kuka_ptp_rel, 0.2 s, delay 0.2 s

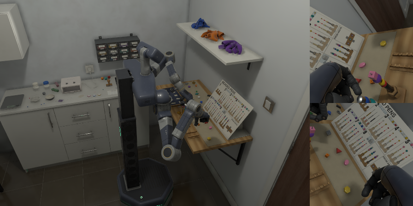R joints 91 63 -48 129 93 -101 -1, 320 -291 1067, 0 0 -100, 87 49 0, 13, tips 17 27 106, 18 66 108, 6 43 74, -10 40 66, -21 39 59. L joints 28 102 -90 126 68 -63 63, 344 -17 1013, -1 1 -100, -72 70 1, 8, tips 17 -30 106, 18 -64 108, 7 -44 74, -10 -41 65, -22 -40 58. Torso joints 578. Base. Camera -297 -1358 2062, 23 79 -57, 96 -28 0

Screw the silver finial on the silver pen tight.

R: PTP_REL {A1 0.17, A2 -0.47, A3 -0.40, A4 0.21, A5 -0.45, A6 0.08, A7 -0.23}
L: PTP_REL {A1 -10.15, A2 0.47, A3 -1.82, A4 -4.04, A5 3.59, A6 -13.95, A7 20.56}
L: GRIP(8.7)
SET_torso({t1 2.4})
